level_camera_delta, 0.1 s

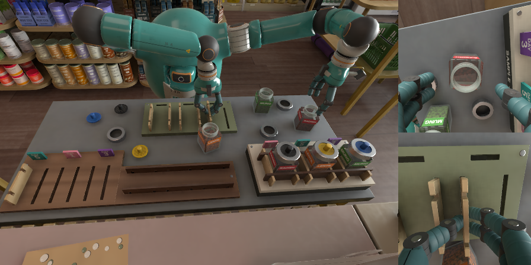R 55 538 548, 10 99 -5, 99 -9 10, 0, tips 0 -7 145, 12 10 146, -12 9 146. L 420 467 535, -1 100 -1, -16 -1 -99, 82, tips 0 50 145, 12 -49 147, -12 -49 147. Base. Camera 595, 3 77 63, 100 -4 0

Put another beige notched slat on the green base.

R500505499503500500500t500527483i500477488m500476487 L500500500500500500501t500500500i500500500m500500500 B500500500
